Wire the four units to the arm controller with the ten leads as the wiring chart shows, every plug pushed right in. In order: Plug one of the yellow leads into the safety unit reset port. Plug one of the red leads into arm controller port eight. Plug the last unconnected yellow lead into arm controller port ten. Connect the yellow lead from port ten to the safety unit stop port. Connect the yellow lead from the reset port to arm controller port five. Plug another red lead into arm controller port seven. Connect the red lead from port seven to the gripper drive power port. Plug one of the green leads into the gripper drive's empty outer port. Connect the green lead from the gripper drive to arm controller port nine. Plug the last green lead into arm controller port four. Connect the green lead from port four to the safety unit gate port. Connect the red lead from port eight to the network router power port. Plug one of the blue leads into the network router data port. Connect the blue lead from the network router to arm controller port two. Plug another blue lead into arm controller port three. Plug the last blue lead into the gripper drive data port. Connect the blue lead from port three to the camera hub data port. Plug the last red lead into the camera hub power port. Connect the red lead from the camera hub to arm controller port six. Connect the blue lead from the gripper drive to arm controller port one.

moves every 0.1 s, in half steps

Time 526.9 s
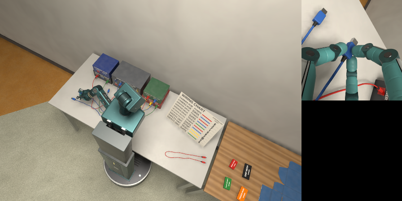C561 R373885476435555553534459585011t500483652i508505649m486508653e458863412

R522482520500538500500
R522486520502536502500
R522490522502536502500
R522492522500538500500
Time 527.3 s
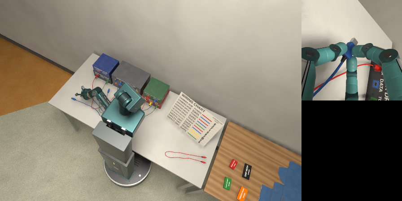C561 R378882480450555567553459574011t500483652i508505649m486508653e459865409

R522496520500538500500
R522498522502538500500
R522498522502536500500
R522498522500536500500
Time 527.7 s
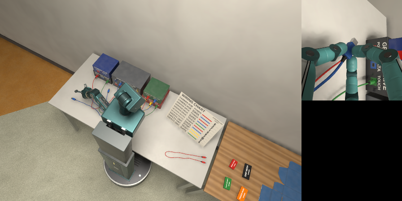C561 R384881486473555580574458553011t500483652i508505649m486508653e458865407

R522498522500536500500
R522498522500538500500
R523498524502538502500
R523498524502536502500
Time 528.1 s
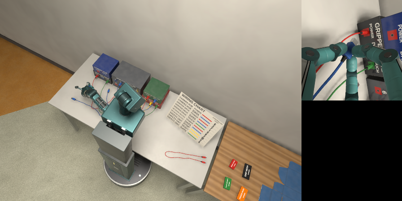C561 R389881490493555583585459534011t500483652i508505649m486508653e454864407

R522498522500536500500
R521498524500536500500
R521502524500536500500
R521506524500538500500
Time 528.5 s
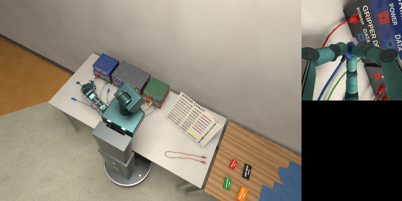C561 R395881496519554582591459506011t500483652i508505649m486508653e449861410

R521510524500538500500
R519516526500536502500
R515520528500532502500
R515526530500522502500t500506498i499500500m506495497
